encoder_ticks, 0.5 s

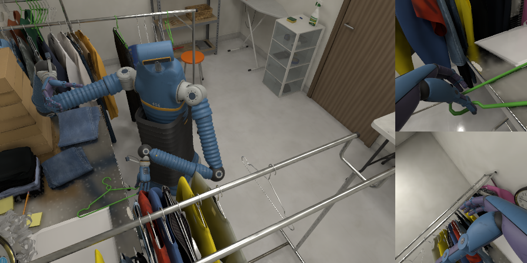R joints 88 40 -31 112 -99 62 -75, 634 -76 1467, -1 99 -12, 100 1 -4, 116, tips 15 -27 139, 23 111 142, 6 111 142, -11 111 137. L joints 36 31 -53 133 -6 -110 108, 594 89 768, 42 -24 -87, -66 -74 -11, 43, tips 15 -12 144, 23 -70 142, 6 -70 142, -11 -71 137. Torso joints 287. Camera 1236 716 2135, -65 -24 -72, -36 93 0
3051,2499,1690,3324,917,2754,1198,116,15,-27,139,23,111,142,6,111,142,-11,111,137,2459,2400,1442,3558,1983,800,3272,43,15,-12,144,23,-70,142,6,-70,142,-11,-71,137,287

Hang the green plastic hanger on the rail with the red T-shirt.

3052,2499,1690,3324,917,2755,1199,116,15,-27,139,23,111,142,6,111,142,-11,111,137,2472,2379,1424,3537,1959,767,3265,57,15,-4,143,23,-78,142,6,-78,142,-11,-79,137,287
